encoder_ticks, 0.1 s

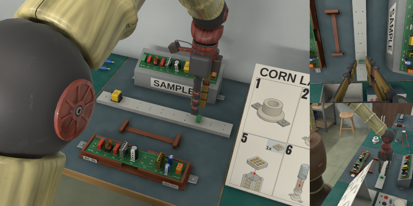R joints -8 38 23 67 0 52 86, 734 105 931, 0 0 -100, 98 22 0, 30. Torso joints 251. Camera 54 -182 1520, 66 41 -63, 55 -84 2
1952,2478,2304,2815,2047,2641,3023,30,251

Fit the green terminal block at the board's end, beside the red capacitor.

1953,2475,2308,2818,2048,2632,3022,30,251
